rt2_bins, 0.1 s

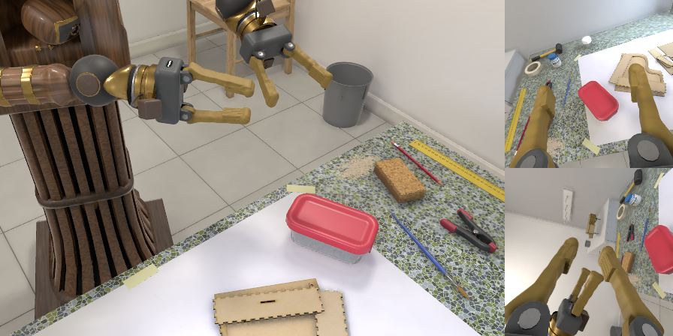R 552 287 1081, 38 92 -7, -3 -7 -100, 30. L 479 411 1042, 90 27 -34, 29 -96 0, 100. Camera 1090 112 1455, -70 26 -66, 31 95 5

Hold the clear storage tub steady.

0 128 128 120 128 128 128 178 128 128 120 128 128 128 0
